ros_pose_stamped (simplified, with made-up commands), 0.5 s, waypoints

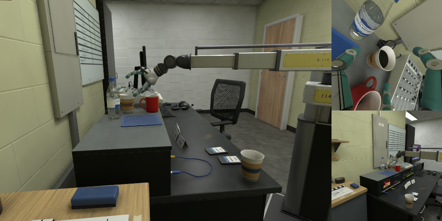R 518 -881 154, 39 -73 -56, -63 -65 42, 128, tips 0 -72 146, 62 36 147, -62 36 146. Camera 1225 -90 270, -76 -61 -23, -63 78 -1
pose: {position: {x: 0.5177, y: -0.8808, z: 0.1541}, orientation: {x: 0.848, y: -0.241, z: 0.328, w: 0.339}}
gripper: {position: 0.1283}
thumb: {thumb_x: 0.0000, thumb_y: -0.0724, thumb_z: 0.1464}
index: {index_x: 0.0623, index_y: 0.0362, index_z: 0.1465}
middle: {middle_x: -0.0623, middle_y: 0.0362, middle_z: 0.1465}

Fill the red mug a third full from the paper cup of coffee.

pose: {position: {x: 0.5142, y: -0.9220, z: 0.1542}, orientation: {x: 0.844, y: -0.253, z: 0.325, w: 0.344}}
gripper: {position: 0.1287}
index: {index_x: 0.0625, index_y: 0.0364, index_z: 0.1464}
middle: {middle_x: -0.0626, middle_y: 0.0364, middle_z: 0.1464}
